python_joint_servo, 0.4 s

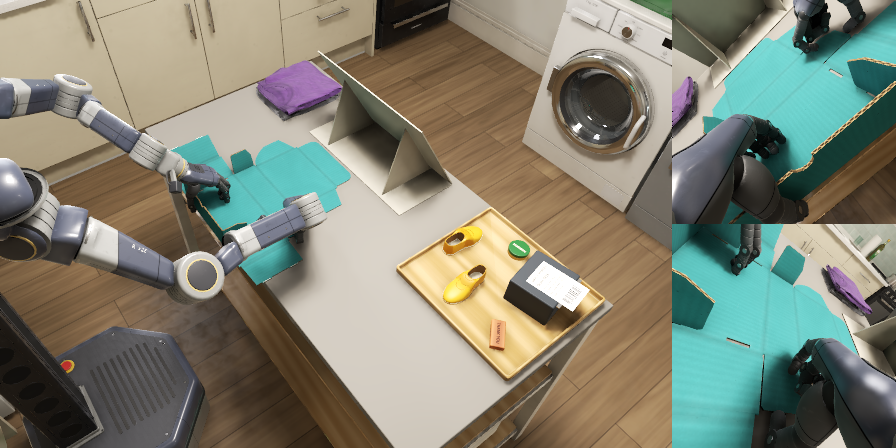R joints 29 56 -65 40 91 -63 -77, 605 -172 -2, 3 6 -100, 35 94 7, 30, tips 16 16 107, 16 78 108, 6 44 74, -10 40 66, -22 39 60. L joints 28 54 -101 95 21 -70 71, 463 20 19, -5 0 -100, -99 15 5, 71, tips 15 -4 124, 20 -94 126, 4 -86 125, -12 -87 122, -28 -88 109. Torso joints 601. Base. Camera 142 -994 1111, 38 53 -76, 81 -59 0
right.servo_j([0.515, 0.978, -1.138, 0.691, 1.585, -1.102, -1.343])
right.gripper.move(0.030)
right.move_thumb(0.016, 0.016, 0.107)
right.move_index(0.016, 0.078, 0.108)
right.move_middle(0.006, 0.044, 0.074)
right.move_ring(-0.010, 0.040, 0.066)
right.move_little(-0.022, 0.039, 0.060)
left.servo_j([0.493, 0.945, -1.757, 1.654, 0.368, -1.220, 1.236])
left.gripper.move(0.071)
left.move_thumb(0.015, -0.004, 0.124)
left.move_index(0.020, -0.094, 0.126)
left.move_middle(0.004, -0.086, 0.125)
left.move_ring(-0.012, -0.087, 0.122)
left.move_little(-0.028, -0.088, 0.109)
torso.move(0.601)
base.move(0.000, 0.000, 0.000)

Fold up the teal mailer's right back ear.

right.servo_j([0.504, 0.962, -1.097, 0.667, 1.629, -1.113, -1.385])
left.servo_j([0.473, 0.944, -1.752, 1.607, 0.428, -1.217, 1.204])
left.gripper.move(0.067)
left.move_thumb(0.015, -0.006, 0.124)
left.move_index(0.021, -0.093, 0.126)
left.move_middle(0.004, -0.085, 0.125)
left.move_ring(-0.012, -0.086, 0.122)
left.move_little(-0.028, -0.086, 0.109)
torso.move(0.599)
